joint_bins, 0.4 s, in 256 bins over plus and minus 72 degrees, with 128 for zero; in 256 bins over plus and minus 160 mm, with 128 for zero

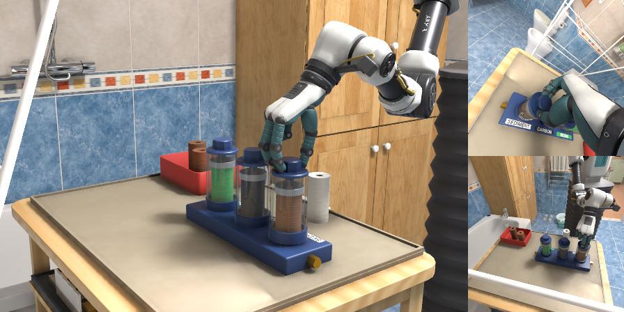R joints 30 1 84 -18 -83 29, 579 -291 990, -1 0 -100, 84 -54 0, 31, tips 16 24 124, 24 69 125, 6 70 125, -10 40 59, -21 39 53. Torso joints 447. Base. Camera 1429 112 1244, -83 -50 -25, -52 85 0

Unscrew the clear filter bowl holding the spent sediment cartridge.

131 151 130 201 126 52 44 128 128 127 129 129 128 128 129 128 127 129 126 127 129 126 128 128 128 128
